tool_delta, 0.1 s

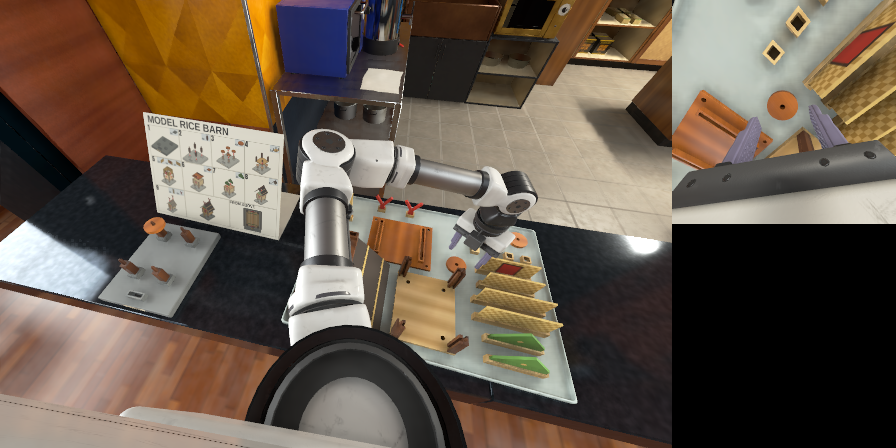R 336 580 354, 0 100 0, 66 0 -75, 66. Base. Head 8 52. Camera 649, 0 79 61, 100 0 0

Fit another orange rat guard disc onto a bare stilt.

R498498509 B500500500
